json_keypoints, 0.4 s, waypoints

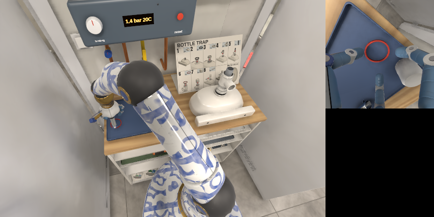R 480 333 49, 10 7 -99, 97 22 11, 64, tips 0 -40 141, 35 20 141, -35 20 142. Base. Camera 14 141 714, 60 -9 -80, -14 -99 0
{"arm": {"points": [468.1, 324.4, 168.5, 439.3, 323.7, 44.8, 520.2, 342.3, 54.0], "thumb": [0.0, -39.5, 141.5], "index": [34.8, 19.8, 141.4], "middle": [-34.6, 19.7, 141.7]}, "base": [0.0, 0.0, 0.000]}

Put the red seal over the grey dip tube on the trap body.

{"arm": {"points": [479.5, 332.6, 127.1, 439.7, 322.6, 6.8, 521.1, 341.7, 7.3], "thumb": [0.0, -39.6, 141.5], "index": [34.3, 19.8, 141.2], "middle": [-34.9, 19.8, 141.7]}}
